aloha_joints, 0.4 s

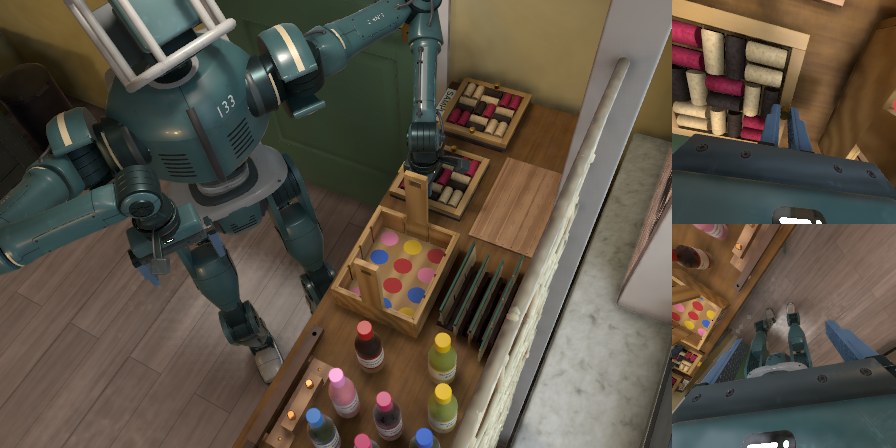R joints 115 39 -86 119 -63 97 -97, 333 -115 352, 0 0 -100, 0 -100 0, 110. L joints 91 105 -125 131 66 -66 66, 217 412 49, -3 1 -100, 58 -82 -2, 12. Torso joints 490. Base. Camera 968 6 1221, -55 13 -82, 42 90 -13
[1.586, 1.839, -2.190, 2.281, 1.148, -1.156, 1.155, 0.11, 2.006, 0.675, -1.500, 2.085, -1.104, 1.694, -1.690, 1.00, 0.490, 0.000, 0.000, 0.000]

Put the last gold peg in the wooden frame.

[1.515, 1.824, -2.137, 2.280, 1.149, -1.132, 1.170, 0.25, 2.009, 0.675, -1.497, 2.082, -1.099, 1.697, -1.690, 1.00, 0.488, 0.000, 0.000, 0.000]
